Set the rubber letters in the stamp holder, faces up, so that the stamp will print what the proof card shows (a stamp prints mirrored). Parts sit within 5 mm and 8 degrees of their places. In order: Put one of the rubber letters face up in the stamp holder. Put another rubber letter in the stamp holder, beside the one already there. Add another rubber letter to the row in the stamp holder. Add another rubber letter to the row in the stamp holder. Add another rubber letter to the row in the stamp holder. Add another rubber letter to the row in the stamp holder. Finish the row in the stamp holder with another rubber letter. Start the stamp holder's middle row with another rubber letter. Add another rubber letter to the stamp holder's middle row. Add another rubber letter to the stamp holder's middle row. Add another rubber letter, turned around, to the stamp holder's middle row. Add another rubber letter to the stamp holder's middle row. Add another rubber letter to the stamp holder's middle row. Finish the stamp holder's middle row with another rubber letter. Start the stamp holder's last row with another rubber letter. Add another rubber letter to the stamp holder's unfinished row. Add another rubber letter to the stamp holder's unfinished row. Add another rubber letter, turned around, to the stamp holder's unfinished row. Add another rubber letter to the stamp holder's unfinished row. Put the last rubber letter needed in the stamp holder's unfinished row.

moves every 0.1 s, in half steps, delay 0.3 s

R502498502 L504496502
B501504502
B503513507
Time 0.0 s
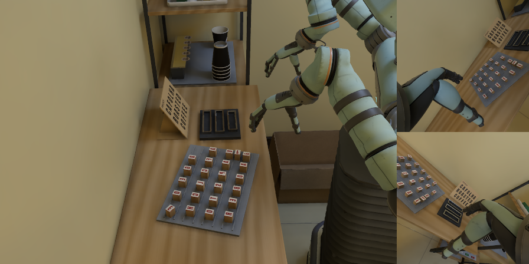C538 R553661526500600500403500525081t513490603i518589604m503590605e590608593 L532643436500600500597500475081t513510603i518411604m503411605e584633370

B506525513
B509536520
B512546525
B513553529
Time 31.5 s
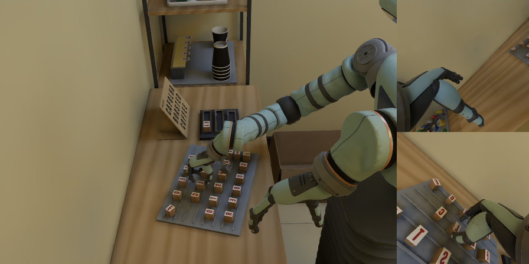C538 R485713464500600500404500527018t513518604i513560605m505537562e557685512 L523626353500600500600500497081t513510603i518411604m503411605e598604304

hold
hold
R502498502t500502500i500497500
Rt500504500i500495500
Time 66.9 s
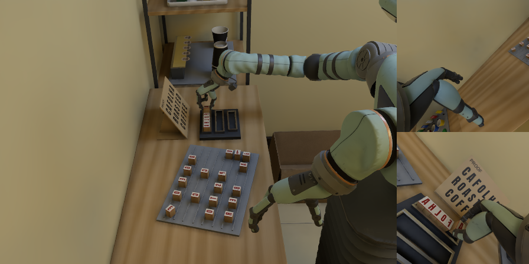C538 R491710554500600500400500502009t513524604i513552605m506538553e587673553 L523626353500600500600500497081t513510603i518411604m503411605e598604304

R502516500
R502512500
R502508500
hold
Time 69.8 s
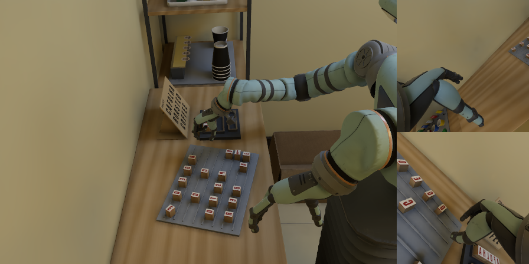C538 R489704499500600500402500520018t513518604i513561605m505536562e570683535 L523626353500600500600500497081t513510603i518411604m503411605e598604304

R500504436500506500500
R501510460
R502516482
R503518496498500500500
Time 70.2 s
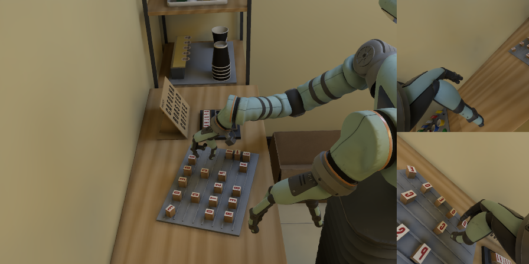C538 R488704479500600501404500526018t513518604i513561605m505536562e563687521 L523626353500600500600500497081t513510603i518411604m503411605e598604304

R502514504
R502508504
hold
hold
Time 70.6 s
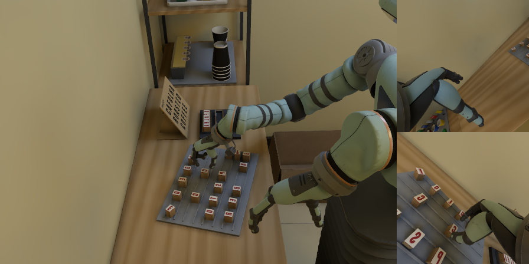C538 R488708477500600500404500527018t513518604i513561605m505536562e563688519 L523626353500600500600500497081t513510603i518411604m503411605e598605304

hold
hold
hold
R500498504
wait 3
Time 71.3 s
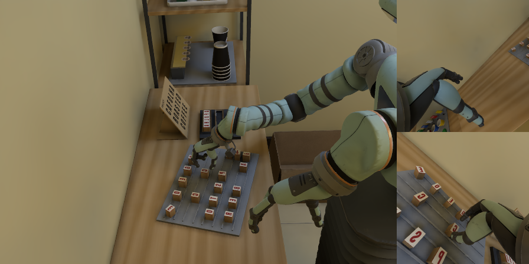C538 R488709477500600500404500527018t513518604i513561605m505536562e564688519 L523626353500600500600500497081t513510603i518411604m503411605e598605304

R502504500
R502510500500502500500
R502516502
R500520502
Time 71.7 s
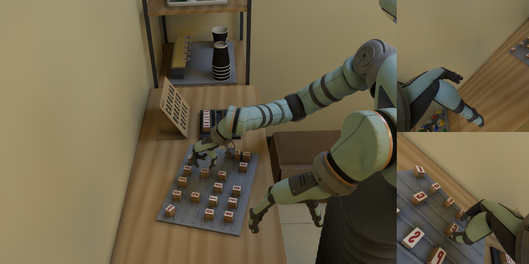C538 R488710477500600500404500527018t513518604i513561605m505536562e564688519 L523626353500600500600500497081t513510603i518411604m503411605e598604304

R500516502
R502510502
R502504502
hold
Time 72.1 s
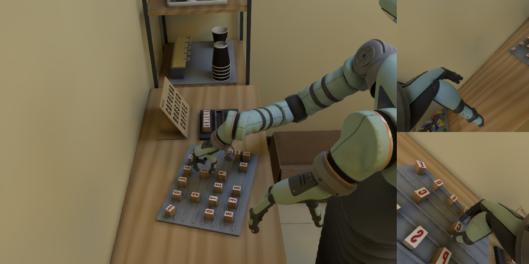C538 R488714477500600500404500528018t513518604i513561605m505536562e565689519 L523626353500600500600500497081t513510603i518411604m503411605e598605304

hold
Rt500502500i500499500
R502498502t500505500i500496500
hold
Rt500504500
R502498500t500504500i500496500
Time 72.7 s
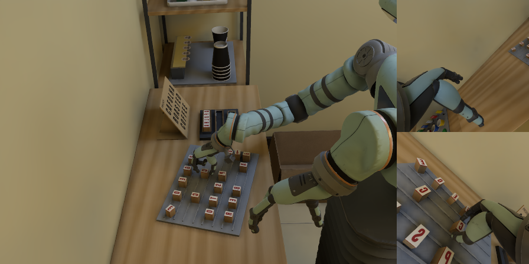C538 R488715477500600500404500528014t513521604i513559605m505536562e565689519 L523626353500600500600500497081t513510603i518411604m503411605e598605304

hold
R502492502t500503500i500499500
R502484502t500509498i501492498m500500499
R502468502t502519493i503481493m500500497
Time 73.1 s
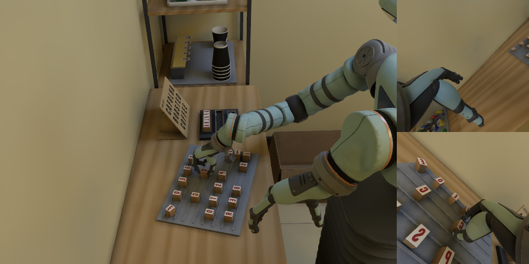C538 R488715477500600500404500528010t513524604i513556605m505536562e565689519 L523626353500600500600500497081t513510603i518411604m503411605e598604304

R502454502t503527488i505473488e486488500
R503450506m500500497
R504452514500498500500i505473488m500500497
R502466534500496500500
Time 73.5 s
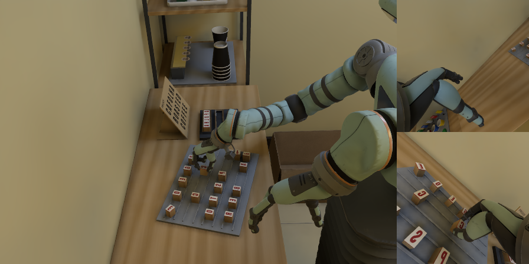C538 R488709477500600500404500528007t513527604i513555605m505537560e563688519 L523626353500600500600500497081t513510603i518411604m503411605e598604304

R503482556500496500500m500500497
R504492582500494500500
R506496600500490500500
R507498606500490500500m500500498
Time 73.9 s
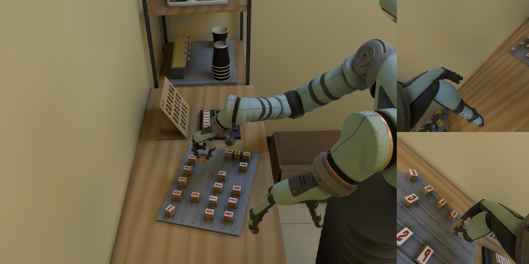C538 R488702484500600500403500525006t513527604i513555605m505537557e564686524 L523626353500600500600500497081t513510603i518411604m503411605e598605304

R505498608500492500500
R503496608500492500500
R505496608500490500500m500501499
R505498608502490500500
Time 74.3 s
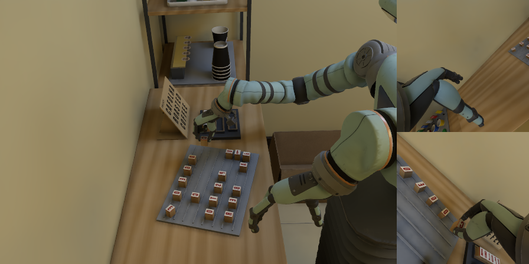C538 R489702507500600500402500518006t513527604i513555605m505537554e573681539 L523625353500600500600500497081t513510603i518411604m503411605e598605304

R505498608502490502500
R505498608500490502500
R507496606500492500500
R506496598502492500500
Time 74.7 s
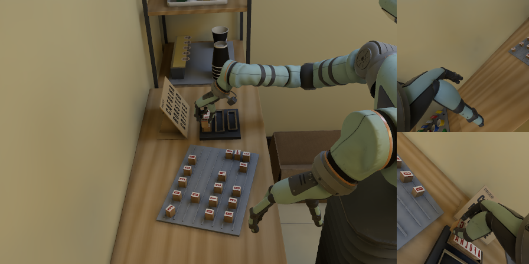C538 R490702531500600500401500511007t513527604i513555605m505538553e583675550 L523626353500600500600500497081t513510603i518411604m503411605e598605304

R504498586502492500500
R503500562
R503504540500496502500
R502510520
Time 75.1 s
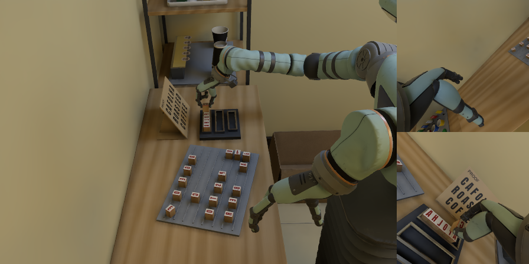C538 R491702553500600500400500504007t513527604i513555605m505538553e587670555 L523625353500600500600500497081t513510603i518411604m503411605e598604304

R502512504502500500500
R502508500
R502504500
hold
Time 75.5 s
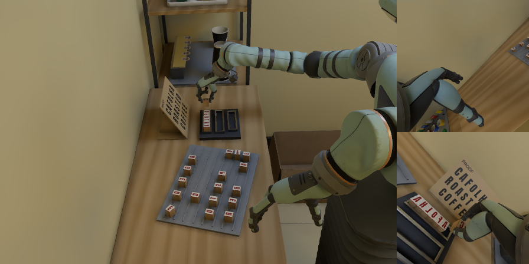C538 R491705559500600500400500502007t513527604i513555605m505538553e587670555 L523625353500600500600500497081t513510603i518411604m503411605e598604304

hold
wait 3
R502496496
hold
hold
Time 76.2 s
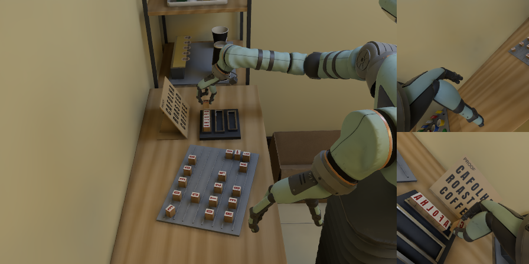C538 R491705559500600500400500502007t513527604i513555605m505538553e587671555 L523625353500600500600500497081t513510603i518411604m503411605e598604304

hold
R504500500498500504500
R506504501499502506500
R504510500
R502514498500500502500
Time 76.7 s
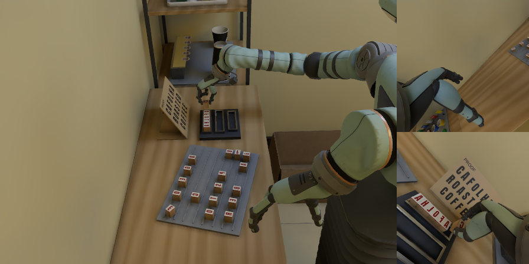C538 R491705558499600500400499502007t513527604i513555605m505538553e588671555 L523626353500600500600500497081t513510603i518411604m503411605e598604304

R502518498
R502518498
R502516498
R504516498
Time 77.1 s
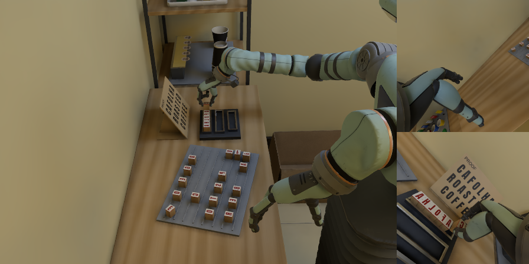C538 R492709558497600500400497503007t513527604i513555605m505538553e589673554 L523625353500600500600500497081t513510603i518411604m503411605e598604304

R504516500
R502514500
R500512500
hold
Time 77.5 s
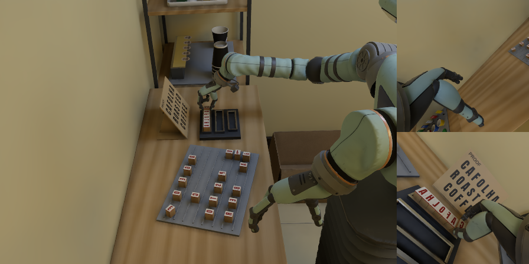C538 R492713558497600500400497503007t513527604i513555605m505538553e589675553 L523625353500600500600500497081t513510603i518411604m503411605e598604304

R502506500
hold
hold
R502502500t502513496i502486496
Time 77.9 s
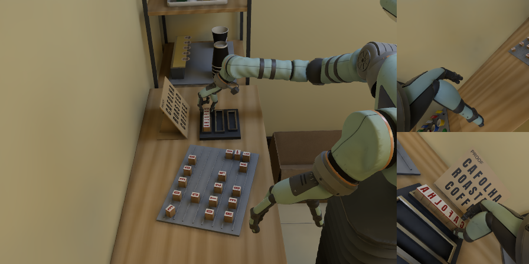C538 R492714558496600500400496503007t513527604i513555605m505538553e589675552 L524626353500600500600500497081t513510603i518411604m503411605e598604304

R502500500t501500500i500499500
R502500500t500499500i500501500
R502498500t500499500i500501500
Rt500499500i500501500
R502494500t500498500i500502500
R502490500500500498500t500497500i500504500
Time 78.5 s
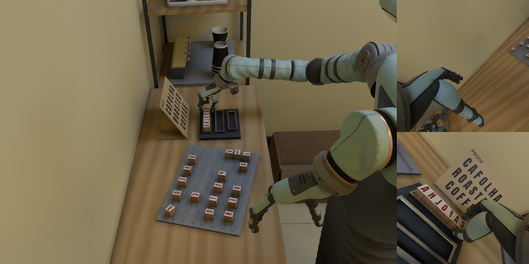C538 R492714558497600500400497503010t513525604i513557605m505538553e589675552 L523626353500600500600500497081t513510603i518411604m503411605e598604304

R502484500499500494500i500503500
R502470500t500495500i500501500m500499504
R500458496i500499500m500499506
R498456484500502500500m500499506e490490501
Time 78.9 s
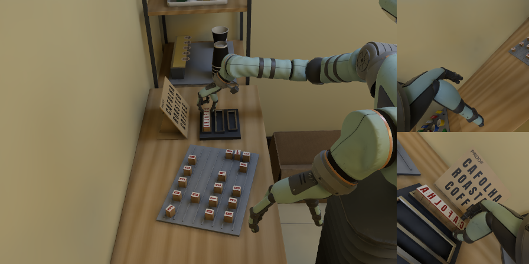C538 R492712558500600500400500503015t512522604i513561605m505538553e588674553 L523625353500600500600500497081t513510603i518411604m503411605e598604304

R496464468500504500500m500500505e488498497
R491478443500506500500i499500500e483504492
R486490417500508498500m500500502e476514481
R482494401500510500500i500501500
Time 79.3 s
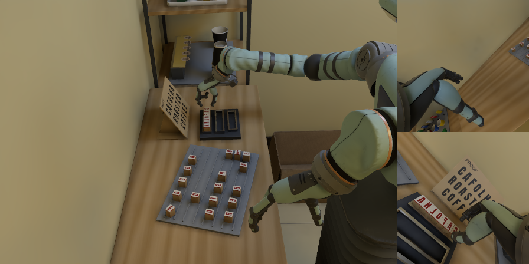C538 R491705554499600500400499504017t512519604i513560605m505536560e587672554 L523625353500600500600500497081t513510603i518411604m503411605e598604304

R481498391500512500500m500500501
R481498390500512500500
R479496390498512500500
R479496390498512500500
